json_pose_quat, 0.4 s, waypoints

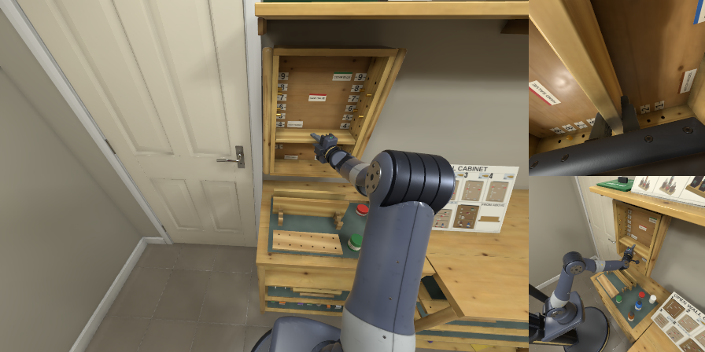R 757 151 1184, 80 59 1, 1 0 -100, 16. Base. Camera 23 176 1563, 73 20 -65, 26 -97 0
{"arm": {"position": [0.757, 0.151, 1.184], "rotation": [0.633, -0.630, 0.315, -0.321], "gripper": 0.016}, "base": [0.000, 0.000, 0.000]}

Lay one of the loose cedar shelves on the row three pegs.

{"arm": {"position": [0.756, 0.151, 1.182], "rotation": [0.630, -0.635, 0.312, -0.319], "gripper": 0.036}, "base": [0.000, 0.000, 0.001]}
